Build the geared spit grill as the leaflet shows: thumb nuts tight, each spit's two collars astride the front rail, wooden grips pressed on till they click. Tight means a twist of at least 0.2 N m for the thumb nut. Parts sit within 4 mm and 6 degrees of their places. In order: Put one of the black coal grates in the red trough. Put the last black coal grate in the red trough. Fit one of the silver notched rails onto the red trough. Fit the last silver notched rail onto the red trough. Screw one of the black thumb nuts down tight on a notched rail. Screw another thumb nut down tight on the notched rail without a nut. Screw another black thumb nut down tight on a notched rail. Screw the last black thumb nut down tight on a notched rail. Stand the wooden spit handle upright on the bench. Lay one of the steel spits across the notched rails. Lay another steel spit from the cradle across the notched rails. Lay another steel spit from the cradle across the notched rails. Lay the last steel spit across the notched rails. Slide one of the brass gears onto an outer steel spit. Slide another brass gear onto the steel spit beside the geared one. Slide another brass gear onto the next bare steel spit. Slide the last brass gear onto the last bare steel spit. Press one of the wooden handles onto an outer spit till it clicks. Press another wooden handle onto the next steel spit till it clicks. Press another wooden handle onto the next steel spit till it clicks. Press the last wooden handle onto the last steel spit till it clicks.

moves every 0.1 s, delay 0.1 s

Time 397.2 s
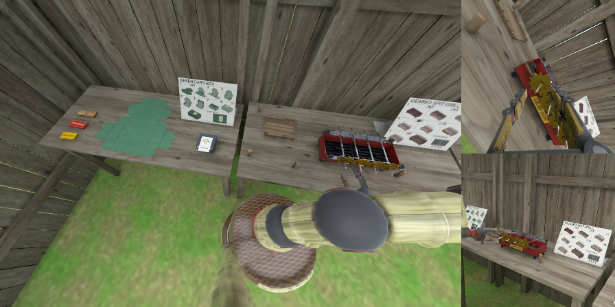C562 R658696322517535592543413526052e614575256

R485498507480499502500
R484499507480499503500
R484500507481499503500
R484500507481499503500
R485501506480499503500
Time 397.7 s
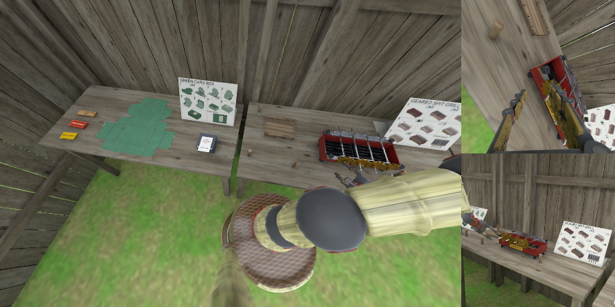C562 R651696325513565575546429554052e598558264

R485501506480499502500
R485501506481499502500
R484501506481498503500
R484502505481498504500
R485502505481499503500
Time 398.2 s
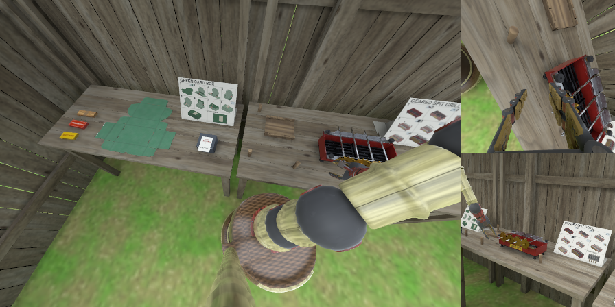C562 R643697329508588548547454576052e590547273

R486502505482499503500
R487501505484499503500
R487502504484499503500
R486501504484499503500
R484501505484499503500
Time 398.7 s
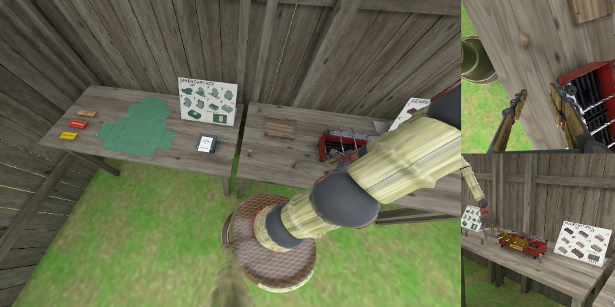C562 R636699332503598519547482586052e590541285

R479503508485498502500
R473504512488498501500
R467505515494497501500
R467505516
R474504511500498501500
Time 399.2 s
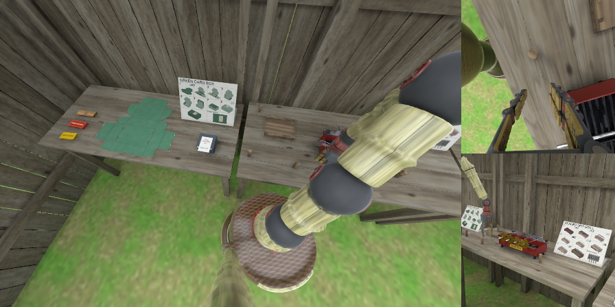C562 R624701337500600499544501590052e586543296

R484502506
R493500502
R498499499501500500500
hold
hold
